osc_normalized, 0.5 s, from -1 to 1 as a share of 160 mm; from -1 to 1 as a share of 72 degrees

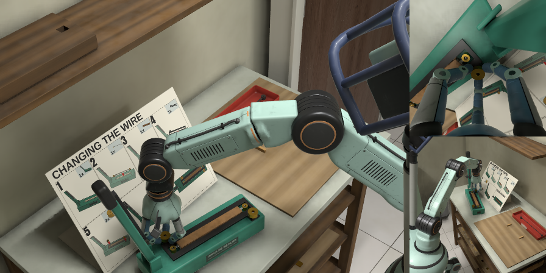R 464 370 83, 0 1 -100, 99 12 0, 22, tips 0 -19 147, 18 8 146, -15 10 146. Base. Camera -242 953 1214, 51 -54 -67, -75 -66 -4

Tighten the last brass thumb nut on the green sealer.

[-0.001, -0.001, 0.003, 0.000, 0.000, 0.000, 0.48, 0.000, -0.056, 0.002, 0.044, 0.027, 0.004, -0.057, 0.023, 0.002, 0.000, 0.000, 0.000]
